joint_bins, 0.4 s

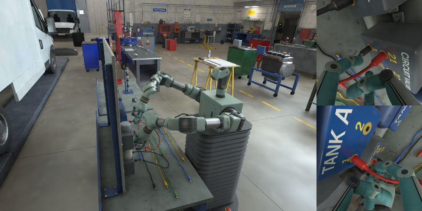R joints 115 22 -104 88 -117 83 45, 636 -75 327, 50 8 -86, -87 4 -50, 31, tips 0 28 102, 18 11 147, -19 10 147. L joints 102 13 -115 87 -123 57 75, 640 -16 162, 50 -22 -84, 87 13 48, 31, tips 0 -28 102, 19 -11 147, -18 -11 146. Torso joints 308. Base. Camera 821 1081 973, -27 -87 -42, -96 29 1

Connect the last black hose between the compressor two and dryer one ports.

143 140 129 150 130 143 140 56 128 128 128 128 128 128 128 128 128 148 146 127 167 124 139 143 56 128 128 128 128 128 128 128 128 128 127 128 128 128
